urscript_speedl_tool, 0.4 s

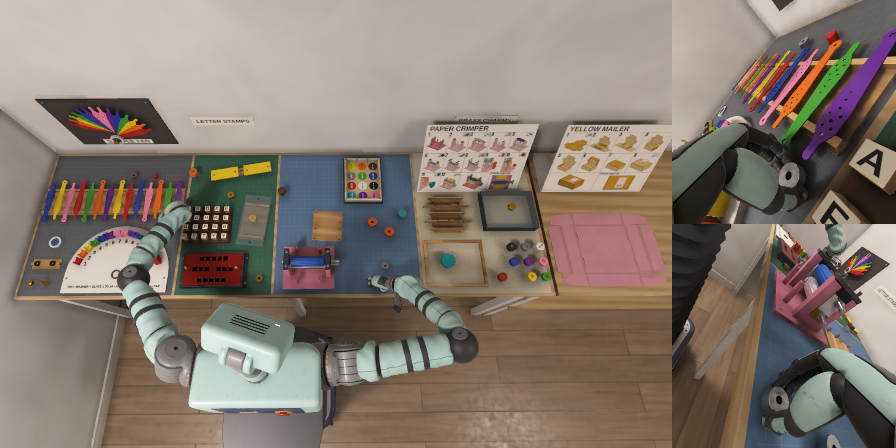R 159 1406 294, 1 100 0, -87 0 49, 22, tips 12 22 105, 20 57 106, 5 57 106. L -658 1406 552, 0 100 0, 99 0 -16, 24, tips 13 -22 105, 20 -58 105, 5 -58 105. Base. Camera 1420, 0 93 37, 100 0 0

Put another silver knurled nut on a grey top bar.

speedl(in_tool([0.000, 0.000, 0.000, 0.00, 0.00, 0.00]), a=5) # right
rq_move(240) # right
set_thumb([0.004, 0.032, -0.012]) # right
set_index([-0.002, -0.011, -0.005]) # right
set_middle([0.000, -0.012, -0.007]) # right
speedl(in_tool([0.000, 0.000, 0.000, 0.00, 0.00, 0.00]), a=5) # left
rq_move(234) # left
set_thumb([0.001, -0.026, -0.009]) # left
set_index([-0.002, 0.009, -0.003]) # left
set_middle([0.000, 0.011, -0.005]) # left
set_base([0.000, 0.000, 0.000])
